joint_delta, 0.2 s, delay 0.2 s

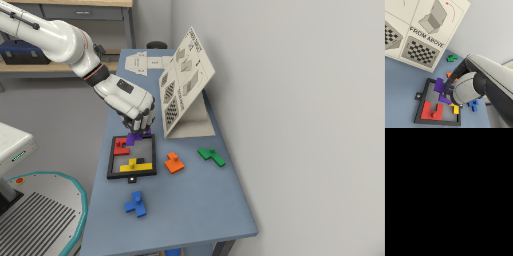R joints -28 6 112 -24 32 16, 582 268 892, -2 -1 -100, 96 27 -2, 0, tips 21 54 176, 24 81 177, 9 64 89, -14 61 79, -31 59 72. Torso joints 372. Base. Camera 887 -138 1352, -22 71 -67, 93 36 7

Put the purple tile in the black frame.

R534517518609438368501t501516495i502484494m500500500r500500500l501500500 B500500500
